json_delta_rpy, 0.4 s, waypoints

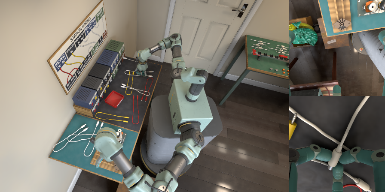R 260 -525 0, 0 0 -100, -100 2 0, 12, tips 0 -17 132, 9 7 130, -12 9 131. L 458 281 310, 0 0 -100, 0 -100 0, 142, tips 0 82 147, 71 -41 147, -71 -41 147. Base. Camera 359 513 1190, -8 -56 -83, -100 6 5

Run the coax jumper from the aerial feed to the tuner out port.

{"right": {"position": {"x": 2.0, "y": 46.2, "z": 3.6}, "rotation": {"roll": 0.6, "pitch": 0.1, "yaw": -0.1}, "grip": 0.00, "thumb": {"thumb_x": 0.0, "thumb_y": 6.0, "thumb_z": -2.9}, "index": {"index_x": -4.0, "index_y": -4.0, "index_z": -2.0}, "middle": {"middle_x": 5.1, "middle_y": -4.9, "middle_z": -3.0}}, "left": {"position": {"x": -0.2, "y": 0.0, "z": 0.2}, "rotation": {"roll": -0.1, "pitch": 0.0, "yaw": 0.0}}, "base": {"forward": 0.4, "left": -0.2, "turn_left": 0.1}}
